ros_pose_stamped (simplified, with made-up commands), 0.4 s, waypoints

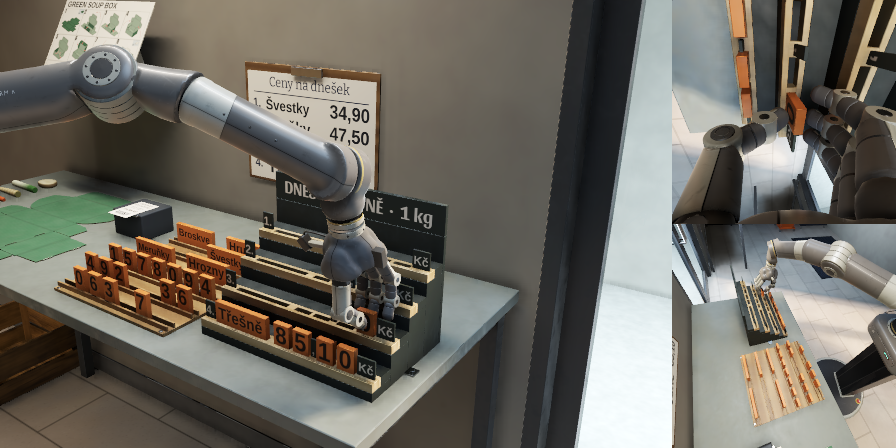R 652 -516 969, 21 2 -98, 95 24 21, 19, tips 0 -7 173, 30 39 178, 0 36 178, -30 37 178. Camera -56 -1275 1517, 61 71 -34, 76 -65 0
pose: {position: {x: 0.6521, y: -0.5163, z: 0.9689}, orientation: {x: 0.611, y: 0.784, z: 0.073, w: 0.080}}
gripper: {position: 0.0189}
thumb: {thumb_x: 0.0000, thumb_y: -0.0067, thumb_z: 0.1730}
index: {index_x: 0.0303, index_y: 0.0388, index_z: 0.1778}
middle: {middle_x: 0.0000, middle_y: 0.0356, middle_z: 0.1782}
ring: {ring_x: -0.0303, ring_y: 0.0372, ring_z: 0.1785}

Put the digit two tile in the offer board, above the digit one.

pose: {position: {x: 0.6510, y: -0.5138, z: 0.9857}, orientation: {x: 0.611, y: 0.784, z: 0.073, w: 0.080}}
gripper: {position: 0.0198}
thumb: {thumb_x: 0.0000, thumb_y: -0.0065, thumb_z: 0.1727}
index: {index_x: 0.0303, index_y: 0.0383, index_z: 0.1784}
middle: {middle_x: 0.0000, middle_y: 0.0365, middle_z: 0.1780}
ring: {ring_x: -0.0303, ring_y: 0.0369, ring_z: 0.1784}
